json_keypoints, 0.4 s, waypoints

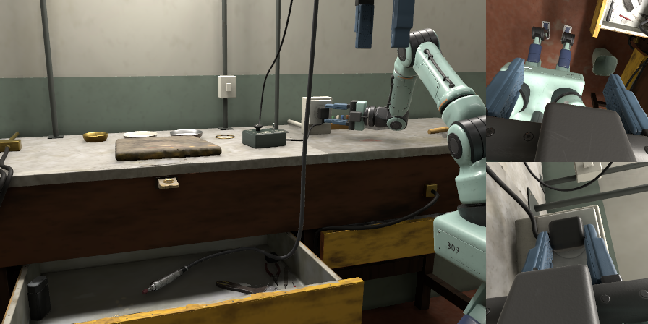R 5 -757 410, 76 -65 2, -1 2 100, 39. L 291 -58 624, 0 0 -100, 0 -100 0, 94. Camera 747 617 599, -29 -93 -23, -95 30 0
{"right": {"points": [-85.5, -678.9, 407.3, 5.8, -757.6, 380.2, 5.1, -756.7, 439.1]}, "left": {"points": [291.1, -58.0, 744.1, 291.2, -115.1, 624.1, 291.2, -1.1, 624.0]}}

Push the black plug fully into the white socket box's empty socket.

{"right": {"points": [-78.1, -698.5, 406.7, 9.6, -780.8, 399.6, 9.3, -780.4, 419.7]}, "left": {"points": [291.5, -58.8, 744.0, 291.5, -115.8, 624.0, 291.5, -1.8, 624.0]}}
